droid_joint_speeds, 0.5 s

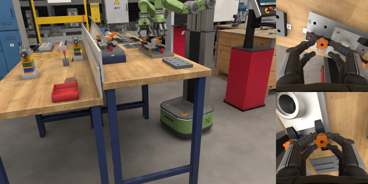R joints -26 -2 60 54 121 146 174, 488 -1 992, 0 -1 -100, 89 -45 0, 19, tips 19 -18 146, 18 17 145, -18 18 146, -18 -18 146. L joints 1 -21 88 44 56 -143 147, 488 206 1021, 0 0 -100, 3 -100 0, 38, tips 19 27 146, 18 -27 146, -18 -27 147, -18 27 147. Torso joints 807. Base. Camera 1422 1513 1225, -46 -81 -37, -86 50 -4

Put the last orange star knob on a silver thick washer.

[-0.01, 0.09, -0.22, 0.20, -0.18, 0.20, -0.04, 0.71, -0.001, -0.021, 0.001, 0.000, 0.020, 0.001, 0.000, 0.015, 0.001, 0.000, -0.020, 0.001, 0.00, 0.00, 0.00, 0.00, 0.00, 0.00, 0.00, 0.70, 0.000, 0.000, 0.000, 0.000, 0.000, 0.000, 0.000, 0.000, 0.000, 0.000, 0.000, 0.000, 0.000, 0.000, 0.000, 0.000]
